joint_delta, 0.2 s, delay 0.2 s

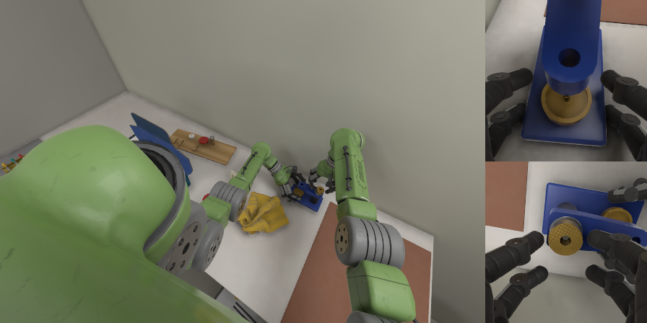R joints -26 41 27 25 38 -116 -43, 612 61 975, 0 -1 -100, -31 95 -1, 38, tips 19 -27 146, 18 27 147, -18 26 146, -18 -26 147. L joints 15 15 31 33 84 -104 21, 585 128 888, 15 -77 -62, -98 -19 0, 59, tips 18 38 147, 18 -37 146, -18 -44 147, -18 43 147. Torso joints 808. Base. Head 39 51. Camera 94 49 1648, 48 39 -78, 63 -78 0

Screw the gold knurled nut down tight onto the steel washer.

R485487474565521463022501t500500500i500500500m500499500r500500500 L501499501501499500501501t500500500i500500500m500543488r500458488 B500500500
